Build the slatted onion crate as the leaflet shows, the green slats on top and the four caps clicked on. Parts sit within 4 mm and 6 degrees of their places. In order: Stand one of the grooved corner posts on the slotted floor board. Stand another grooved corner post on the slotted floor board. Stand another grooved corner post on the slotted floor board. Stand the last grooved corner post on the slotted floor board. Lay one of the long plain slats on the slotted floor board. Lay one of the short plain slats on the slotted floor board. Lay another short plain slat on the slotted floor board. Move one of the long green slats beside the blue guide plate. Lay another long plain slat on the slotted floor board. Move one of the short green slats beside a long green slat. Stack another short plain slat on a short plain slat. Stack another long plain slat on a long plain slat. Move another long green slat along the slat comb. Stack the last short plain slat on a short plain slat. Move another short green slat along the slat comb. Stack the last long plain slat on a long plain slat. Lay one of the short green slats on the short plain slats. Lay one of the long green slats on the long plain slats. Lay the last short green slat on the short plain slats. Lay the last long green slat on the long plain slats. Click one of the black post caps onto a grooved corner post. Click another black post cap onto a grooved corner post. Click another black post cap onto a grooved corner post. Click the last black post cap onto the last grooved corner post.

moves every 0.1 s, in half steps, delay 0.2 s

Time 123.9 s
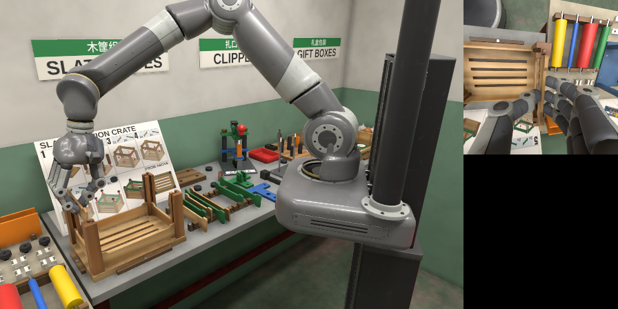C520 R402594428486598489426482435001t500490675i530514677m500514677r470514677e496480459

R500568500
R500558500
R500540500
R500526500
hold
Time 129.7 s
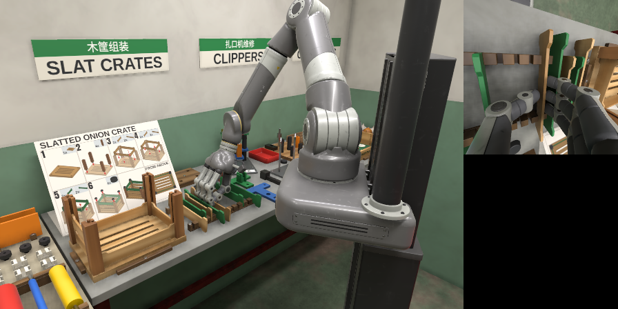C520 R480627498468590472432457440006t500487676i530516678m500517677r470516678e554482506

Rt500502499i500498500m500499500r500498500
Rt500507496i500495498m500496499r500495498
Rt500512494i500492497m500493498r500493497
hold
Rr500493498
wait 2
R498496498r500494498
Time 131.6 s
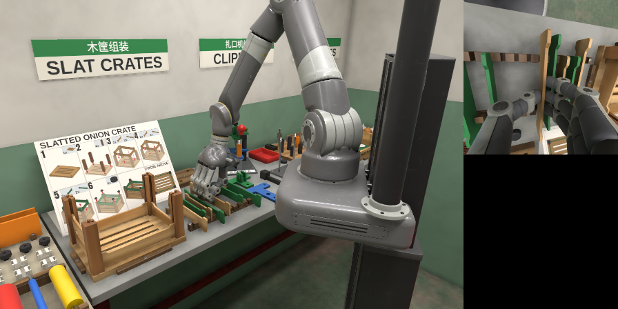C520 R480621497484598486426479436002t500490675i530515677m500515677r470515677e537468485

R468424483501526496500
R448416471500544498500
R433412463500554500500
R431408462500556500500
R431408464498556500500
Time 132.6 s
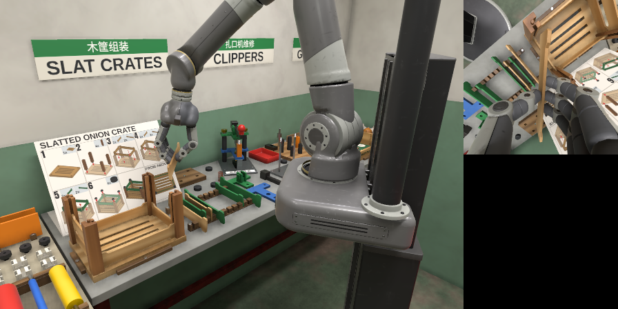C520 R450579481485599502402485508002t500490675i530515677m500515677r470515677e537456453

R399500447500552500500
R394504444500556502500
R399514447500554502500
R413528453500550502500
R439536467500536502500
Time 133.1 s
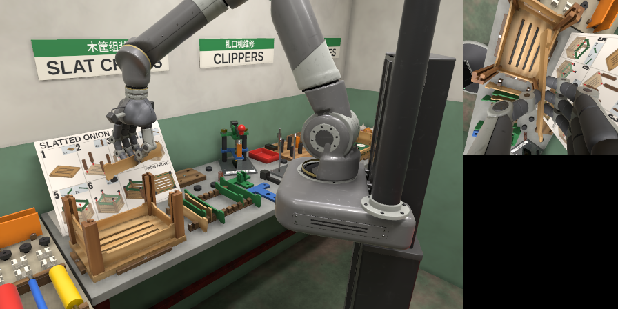C520 R422577467488599509419485557002t500490675i530515677m500515677r470515677e515465453

R468536483502520502500
R490524496
R498508502
hold
R502500500500500502500
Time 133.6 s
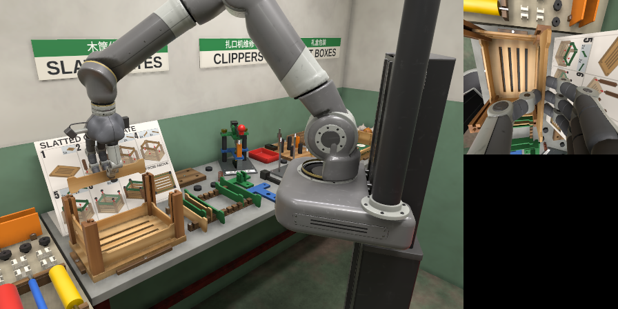C520 R411585461490599513435484574002t500490675i530515677m500515677r470515677e505471451

hold
hold
R500502500502500502500
R500506502505500505500
R500510502507502505500
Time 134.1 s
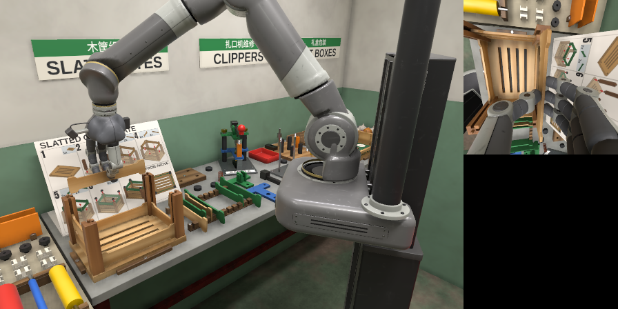C520 R411585461489599512435483574002t500490675i530515677m500515677r470515677e505470451

R500514500505502505500
R500520500504500503500
R500520500
R500516500
Ri500494499m500494498r500494498
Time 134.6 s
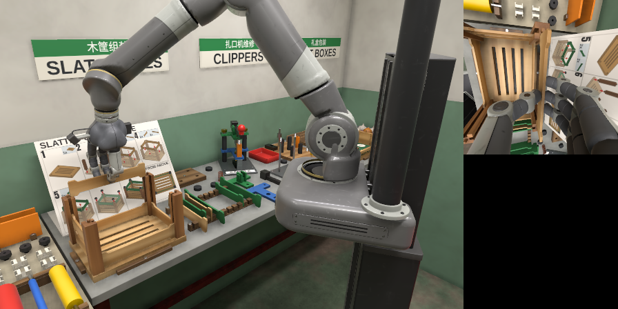C520 R411589461486597517436478574002t500490675i530515677m500515677r470515677e504470449

hold
hold
R502512500
R500530500
R500552500
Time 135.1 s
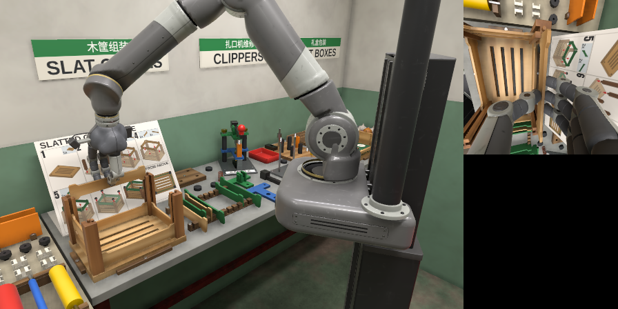C520 R411591461486597517436478574001t500490675i530514678m500515677r470515677e504471449

R500566500
R500566500e470526507
R500556500e474524508
R500540500
R500526498
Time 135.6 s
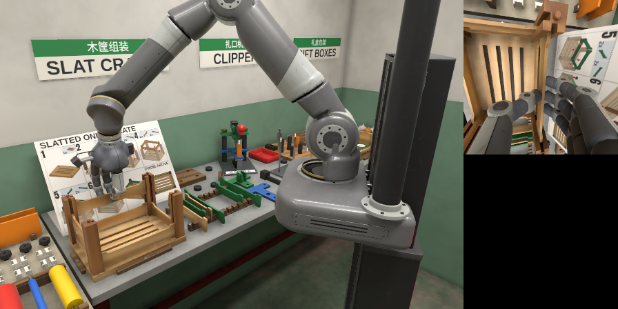C520 R411607461486598517436478574001t500490675i530514678m500515677r470515677e496477450

R502512500
R502504500
hold
R500502500
Rt500508497i500495498m500495498r500495499
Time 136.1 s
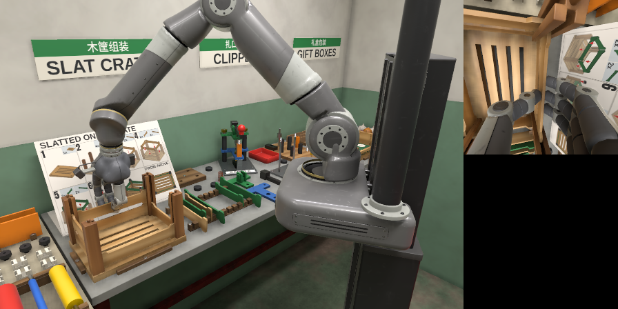C520 R411611461486597517436478574001t500490675i530514678m500515677r470515677e495479450

Rt500503499i500498499m500498499r500498499
R500500500t500499500i500501500m500501500r500501500
Rt500498500i500502500m500502500r500502500
R500498500t500497500i500503500m500503500r500503500
Rt500496500i500504500m500504500r500504500
Rt500491500i500504500m500505500r500505500
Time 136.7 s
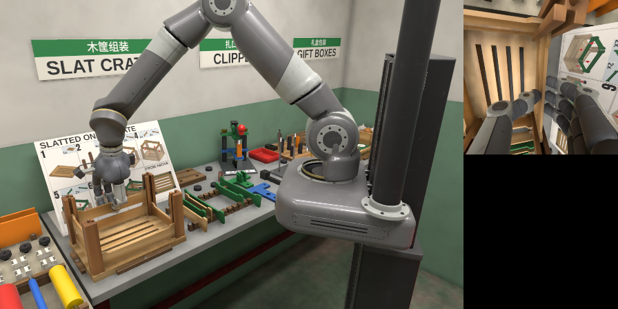C520 R411611461486597517436478574006t500488675i530517678m500517677r470517678e495479450

Rm500503501r500502501
Rt500493501i500501500m500500501
R500498500
R502482500m500499500
R508464501502496500500t500502501i500496500m500496500r500496500
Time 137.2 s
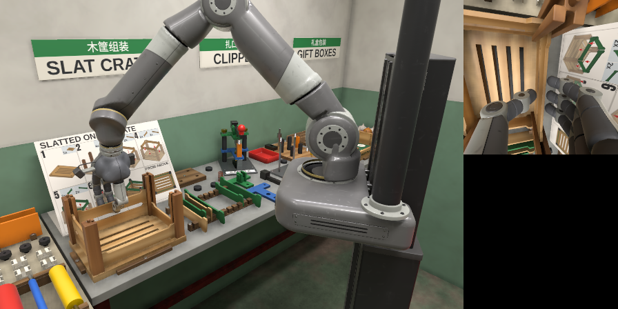C520 R411611461486597517436478574018t500479675i530520678m500520678r470520678e495478450

R532442503504480503500t500503499i500498499m500498499r500497499
R558428504503464505500t500503500i500497500m500497500r500497500
R580424507505450507500t500505498i500497499m500498499r500497499
R589432511505444509500t500501500i500499500m500499500r500499500
R583454516505450509500
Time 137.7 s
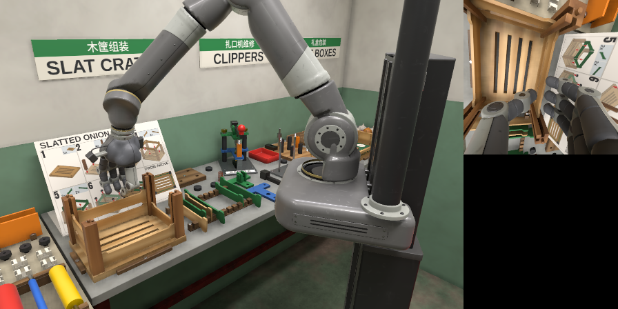C520 R422595462477596516421472554012t500482675i530517678m500517678r470517678e514465451

R571476522503458507500
R555494523501466504500
R541502523500474502500
R537510522500478502500
R537518524499476504500
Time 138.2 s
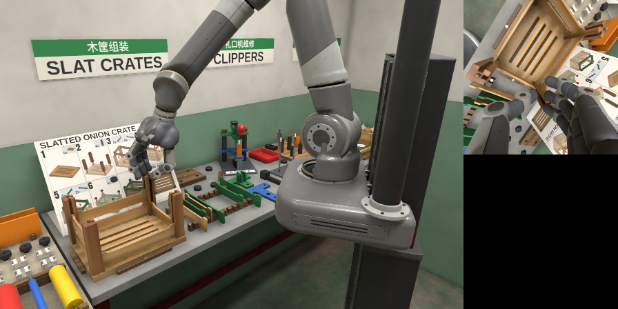C520 R440588467466594508408465520011t500482675i530516678m500517678r470516678e535457451

R537520524499474504500
R536520526499474504500
R536522526499474504500e519504534
R538528529499472506500e517506543
R539532531499470506500e519512558
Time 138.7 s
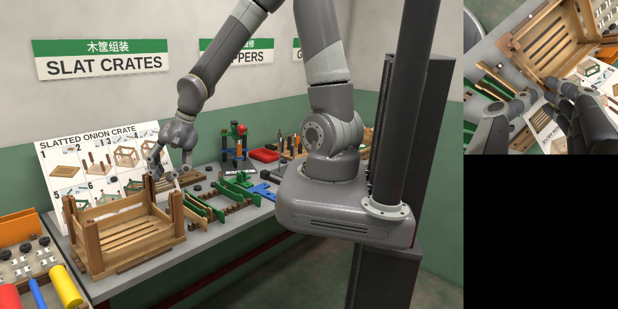C520 R450594474462592499408462498011t500482675i530516678m500517678r470516678e541457458

R541534531499470506500e523516569
R541534533499468506500e526522575
R547540536499462506500e536532591
R552544541497458508500
R557548546497456508500
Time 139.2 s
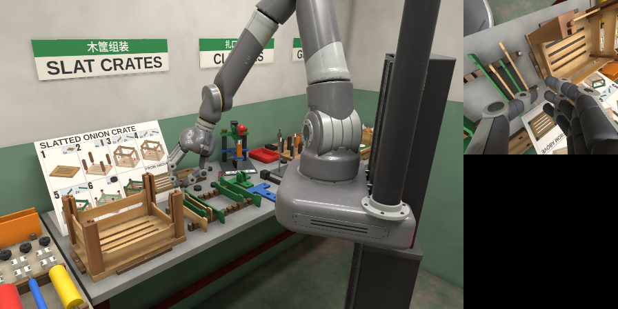C520 R462604482459590485415456471011t500482675i530516678m500517678r470516678e548463479

R559556546497454508500
R556562544495458505500
R534556528497474504500
R512542510500490500500
R502520498
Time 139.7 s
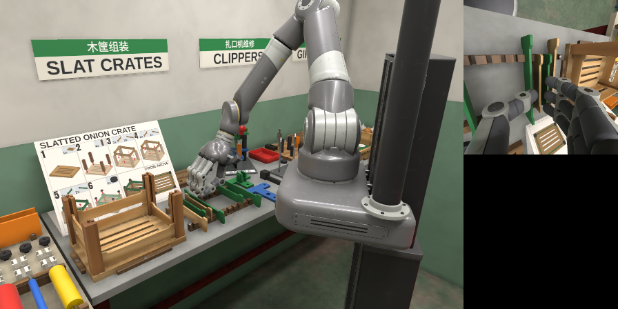C520 R476619494461586467435449444011t500482675i530516678m500517678r470516678e561480505

hold
hold
R500500500500500500500
hold
R500502502
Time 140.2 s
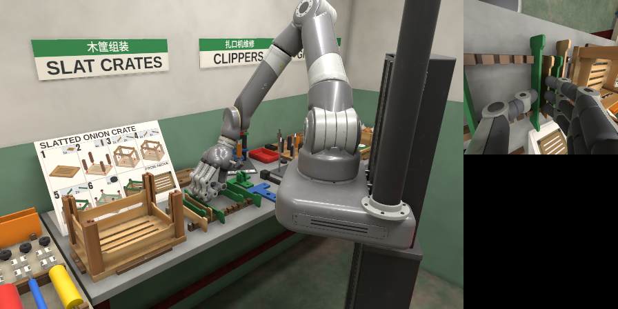C520 R476621493462586467435450443011t500482675i530516678m500517678r470516678e560482507

R500514502502500500500
R500526502
R500530500
R500526500
hold
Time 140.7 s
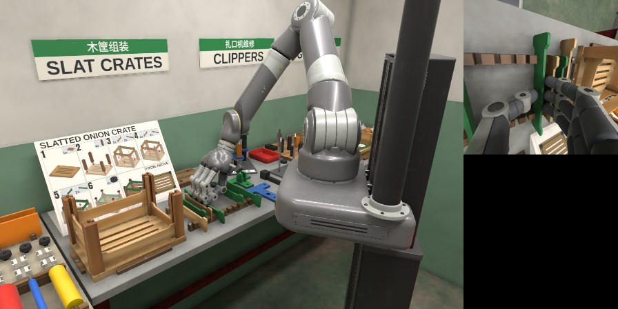C520 R476626494462586467435450443011t500482675i530516678m500517678r470516678e558485510

hold
R498502498
Rt500504500i500501500m500501500
hold
hold
Rt500504500
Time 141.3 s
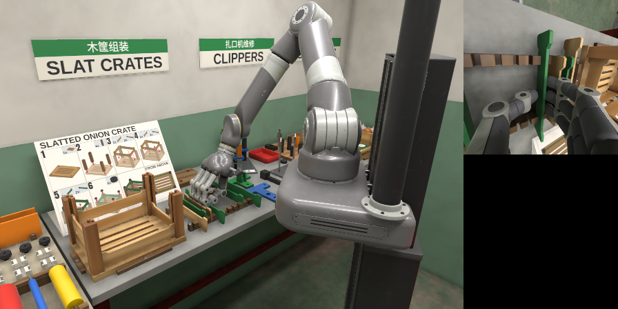C520 R476628494462586467435450443009t500484675i530516677m500516677r470516678e558487511

Rt500504500
Rt500504500
Rt500504500
Rt500502499i500499500m500499500r500498499
Rt500507496i500496499m500496499r500495498
Rt500512494i500493498m500493498r500492497
Rt500512494
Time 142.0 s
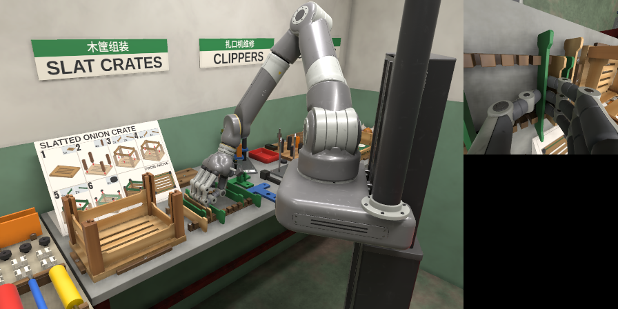C520 R476628494462586467435450443004t500488676i530516677m500516677r470516678e558487511

hold
hold
R498494500
R496488497502500498500
R496486497505500495500
R497486495505500493500
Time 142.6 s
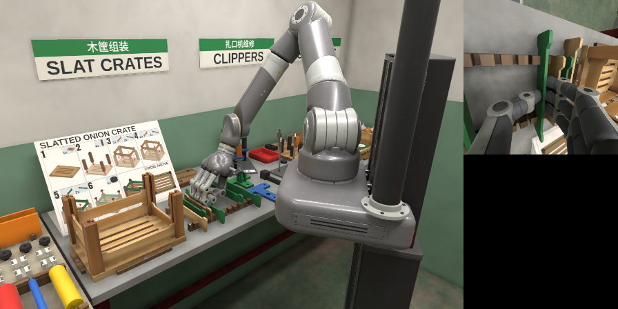C520 R476627494463587468435451443003t500489675i530515677m500515677r470515677e557485509

R497486495508500489500
R496486497510500488500
R497486495512500486500
R498486498515500484500r500494498
R498484498515500484500
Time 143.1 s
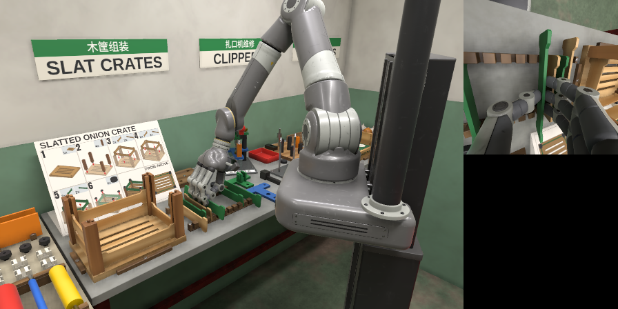C520 R475623493472593476430463439002t500490675i530515677m500514677r470514677e547476499

R498484498513500484500
R500486500513500482500
R502484502515500484500
R512486512510500489500
R525490522
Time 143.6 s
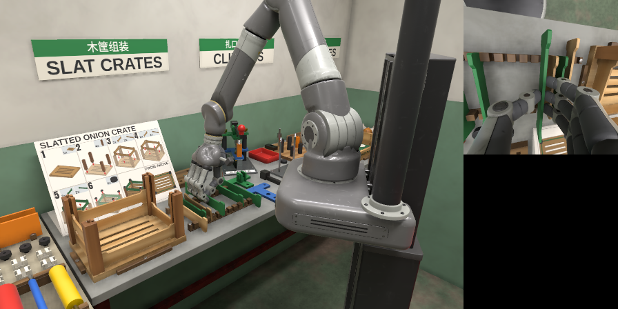C520 R475619493486598488426482435002t500490675i530515677m500514677r470514677e534467482

R535496532
R537504533
R527514523
R512520510
R504514503
